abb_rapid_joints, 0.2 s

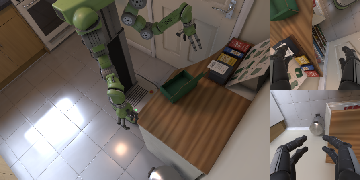R joints 28 -21 54 98 55 -141 -61, 441 -390 933, 33 -17 -93, 7 98 -16, 42, tips 18 -29 146, 18 29 147, -18 29 147, -18 -29 147. L joints 26 -31 61 103 126 153 65, 415 319 945, 34 0 -94, -81 51 -29, 126, tips 19 81 142, 18 -81 143, -18 -81 143, -18 81 143. Torso joints 686. Base. Camera 829 -572 1962, -42 31 -85, 76 64 -14
T_ROB_R: MoveAbsJ [28.3,-21.3,54.4,98.0,54.6,-140.6,-61.5], vmax, fine, tool0;
T_ROB_R: g_MoveTo 41.7;
T_ROB_R: Set_thumb [18.4,-28.9,146.1];
T_ROB_R: Set_index [18.4,28.9,147.0];
T_ROB_R: Set_middle [-18.4,29.3,146.9];
T_ROB_R: Set_ring [-18.4,-28.7,146.7];
T_ROB_L: MoveAbsJ [26.2,-31.1,61.1,102.8,125.5,152.6,64.6], vmax, fine, tool0;
T_ROB_L: g_MoveTo 126.1;
T_ROB_L: Set_thumb [18.9,81.3,142.3];
T_ROB_L: Set_index [18.4,-80.8,143.0];
T_ROB_L: Set_middle [-18.4,-80.7,142.8];
T_ROB_L: Set_ring [-18.4,80.7,142.6];
Set_torso [686.0];
Set_base [0.0,0.0,0.0];

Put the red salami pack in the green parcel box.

T_ROB_R: MoveAbsJ [28.4,-21.3,54.4,98.0,54.6,-140.6,-61.5], vmax, fine, tool0;
T_ROB_R: Set_thumb [18.4,-29.3,146.2];
T_ROB_R: Set_index [18.4,28.7,147.2];
T_ROB_R: Set_middle [-18.4,29.2,146.1];
T_ROB_R: Set_ring [-18.4,-28.8,147.0];
T_ROB_L: MoveAbsJ [26.2,-31.2,61.1,102.9,125.5,152.7,64.6], vmax, fine, tool0;
T_ROB_L: Set_thumb [18.9,80.6,143.1];
T_ROB_L: Set_index [18.4,-81.1,142.9];
T_ROB_L: Set_middle [-18.4,-80.6,143.2];
T_ROB_L: Set_ring [-18.4,80.6,143.1];
Set_base [16.9,56.4,-0.1];
